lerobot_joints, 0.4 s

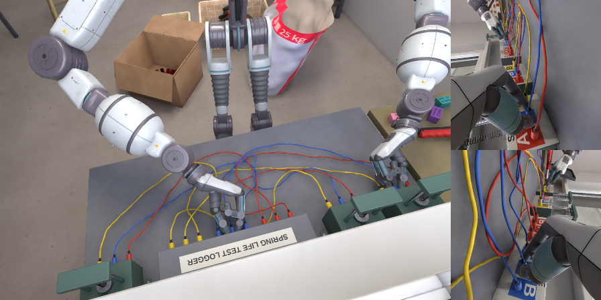R joints 58 48 -80 99 -5 -8 -7, 701 -90 54, 85 9 -51, -10 99 2, 3, tips 20 41 154, 24 73 156, 9 56 79. L joints 8 63 -25 103 -41 6 23, 615 413 55, 85 15 -50, -19 98 -2, 2, tips 22 -42 153, 24 -74 155, 9 -56 79. Torso joints 529. Camera 966 -82 828, -57 -1 -82, 6 100 -6
{"right_j1.pos": 58.4, "right_j2.pos": 48.0, "right_j3.pos": -80.2, "right_j4.pos": 99.5, "right_j5.pos": -5.2, "right_j6.pos": -8.2, "right_j7.pos": -7.1, "right_grip.pos": 2, "right_thumb_x.pos": 20.4, "right_thumb_y.pos": 41.5, "right_thumb_z.pos": 153.7, "right_index_x.pos": 24.1, "right_index_y.pos": 72.9, "right_index_z.pos": 155.5, "right_middle_x.pos": 8.8, "right_middle_y.pos": 56.0, "right_middle_z.pos": 78.5, "left_j1.pos": 7.8, "left_j2.pos": 63.4, "left_j3.pos": -24.7, "left_j4.pos": 102.6, "left_j5.pos": -40.9, "left_j6.pos": 6.1, "left_j7.pos": 22.7, "left_grip.pos": 2, "left_thumb_x.pos": 21.7, "left_thumb_y.pos": -42.0, "left_thumb_z.pos": 152.9, "left_index_x.pos": 24.0, "left_index_y.pos": -73.7, "left_index_z.pos": 154.8, "left_middle_x.pos": 8.8, "left_middle_y.pos": -55.6, "left_middle_z.pos": 79.2, "t1.pos": 529.3}

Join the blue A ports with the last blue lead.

{"right_j1.pos": 60.4, "right_j2.pos": 52.9, "right_j3.pos": -81.6, "right_j4.pos": 108.4, "right_j5.pos": -3.4, "right_j6.pos": -12.5, "right_j7.pos": -7.0, "right_grip.pos": 9, "right_thumb_x.pos": 20.7, "right_thumb_y.pos": 36.6, "right_thumb_z.pos": 152.7, "right_index_x.pos": 23.1, "right_index_y.pos": 80.1, "right_index_z.pos": 154.6, "right_middle_x.pos": 8.8, "right_middle_y.pos": 55.0, "right_middle_z.pos": 84.1, "left_j1.pos": -0.7, "left_j2.pos": 69.0, "left_j3.pos": -18.3, "left_j4.pos": 111.1, "left_j5.pos": -38.5, "left_j6.pos": 2.1, "left_j7.pos": 23.7, "left_grip.pos": 8, "left_thumb_x.pos": 21.8, "left_thumb_y.pos": -38.0, "left_thumb_z.pos": 152.9, "left_index_x.pos": 23.0, "left_index_y.pos": -78.2, "left_index_z.pos": 154.8, "left_middle_x.pos": 8.8, "left_middle_y.pos": -56.1, "left_middle_z.pos": 84.2, "t1.pos": 529.4}
